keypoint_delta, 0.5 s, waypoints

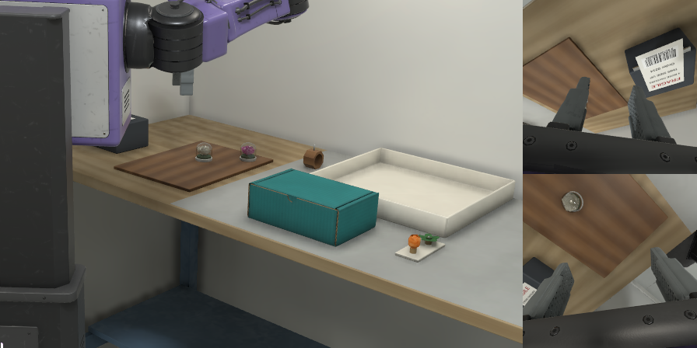R -163 402 1867, 0 100 0, 26 0 -97, 94. L -374 445 1924, 34 91 23, -26 -14 96, 48. Base. Camera 614, 1 31 95, 100 -5 0

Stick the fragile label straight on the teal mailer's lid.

R500500500499500504501500496 L467523511541448543478502563 B500500500
